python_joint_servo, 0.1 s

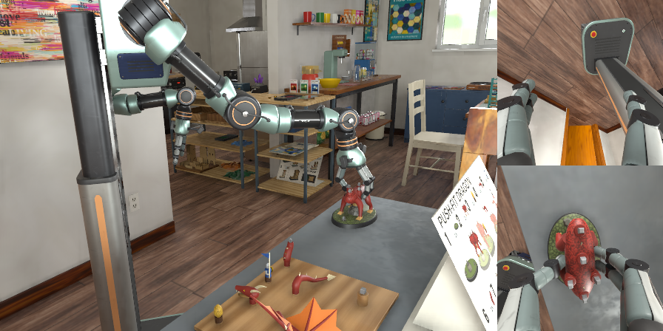R joints 38 -5 47 -8 -74 60, 655 -201 874, 21 -5 -98, 55 -82 16, 37, tips 0 -28 145, 12 26 147, -12 27 147. L joints -44 10 141 10 -109 90, 135 252 918, -23 -1 -97, -15 -99 5, 126, tips 0 75 145, 12 -74 147, -12 -74 147. Torso joints 839. Base. Camera 82 -1261 1323, 21 93 -29, 97 -22 -3
right.servo_j([0.671, -0.088, 0.827, -0.139, -1.293, 1.042])
right.gripper.move(0.037)
right.move_thumb(0.000, -0.028, 0.145)
right.move_index(0.012, 0.026, 0.147)
right.move_middle(-0.012, 0.027, 0.147)
left.servo_j([-0.768, 0.180, 2.462, 0.179, -1.911, 1.568])
left.gripper.move(0.126)
left.move_thumb(0.000, 0.075, 0.145)
left.move_index(0.012, -0.074, 0.147)
left.move_middle(-0.012, -0.074, 0.147)
torso.move(0.839)
base.move(0.000, 0.000, 0.000)

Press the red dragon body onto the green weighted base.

right.servo_j([0.668, -0.088, 0.837, -0.138, -1.299, 1.041])
right.gripper.move(0.022)
right.move_thumb(0.000, -0.020, 0.143)
right.move_index(0.012, 0.020, 0.145)
right.move_middle(-0.012, 0.021, 0.145)
left.servo_j([-0.771, 0.181, 2.463, 0.178, -1.908, 1.568])
